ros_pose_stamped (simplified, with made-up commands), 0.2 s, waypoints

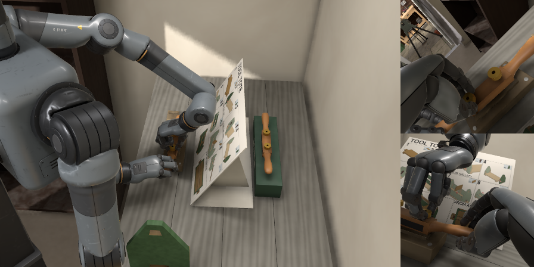R 388 -55 65, 69 -7 -72, 51 -66 55, 21, tips 17 28 124, 25 63 125, 6 66 125, -13 41 65. L 460 -5 78, 0 1 -100, 47 -88 -1, 13, tips 16 -30 123, 25 -60 124, 6 -61 123, -14 -43 57. Base. Camera -188 -747 1063, 53 50 -69, 69 -72 0
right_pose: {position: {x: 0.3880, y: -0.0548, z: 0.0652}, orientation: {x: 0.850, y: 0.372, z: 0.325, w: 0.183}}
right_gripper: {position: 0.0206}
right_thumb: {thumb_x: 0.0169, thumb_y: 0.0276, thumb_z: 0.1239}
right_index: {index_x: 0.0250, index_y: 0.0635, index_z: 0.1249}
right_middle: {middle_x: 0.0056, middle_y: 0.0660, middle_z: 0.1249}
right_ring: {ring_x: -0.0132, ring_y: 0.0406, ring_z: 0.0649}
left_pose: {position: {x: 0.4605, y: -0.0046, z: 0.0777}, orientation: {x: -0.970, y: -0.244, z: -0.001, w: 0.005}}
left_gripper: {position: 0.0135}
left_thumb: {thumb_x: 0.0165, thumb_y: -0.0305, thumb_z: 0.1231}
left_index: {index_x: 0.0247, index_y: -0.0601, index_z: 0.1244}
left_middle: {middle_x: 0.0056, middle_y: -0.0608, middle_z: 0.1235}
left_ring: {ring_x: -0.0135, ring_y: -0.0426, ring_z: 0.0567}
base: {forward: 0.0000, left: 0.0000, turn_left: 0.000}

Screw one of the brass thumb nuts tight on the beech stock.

right_pose: {position: {x: 0.3881, y: -0.0545, z: 0.0652}, orientation: {x: 0.850, y: 0.372, z: 0.325, w: 0.183}}
right_gripper: {position: 0.0186}
right_thumb: {thumb_x: 0.0172, thumb_y: 0.0296, thumb_z: 0.1234}
right_index: {index_x: 0.0249, index_y: 0.0633, index_z: 0.1249}
right_middle: {middle_x: 0.0056, middle_y: 0.0645, middle_z: 0.1244}
right_ring: {ring_x: -0.0132, ring_y: 0.0406, ring_z: 0.0643}
left_pose: {position: {x: 0.4606, y: -0.0046, z: 0.0785}, orientation: {x: -0.967, y: -0.256, z: -0.001, w: 0.005}}
left_gripper: {position: 0.0134}
left_thumb: {thumb_x: 0.0165, thumb_y: -0.0295, thumb_z: 0.1231}
left_index: {index_x: 0.0247, index_y: -0.0611, index_z: 0.1243}
left_middle: {middle_x: 0.0056, middle_y: -0.0618, middle_z: 0.1235}
left_ring: {ring_x: -0.0134, ring_y: -0.0426, ring_z: 0.0566}
